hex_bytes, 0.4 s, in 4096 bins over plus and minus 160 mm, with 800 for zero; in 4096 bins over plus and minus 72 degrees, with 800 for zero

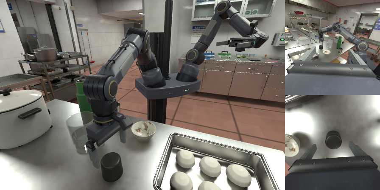R -112 349 336, 1 100 -1, -55 0 -83, 110. L 440 56 741, -93 7 -35, -35 -2 93, 110. Camera 1254, -1 41 91, 100 2 0

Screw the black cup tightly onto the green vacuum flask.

7E6824A94800800800209800800800800800800000
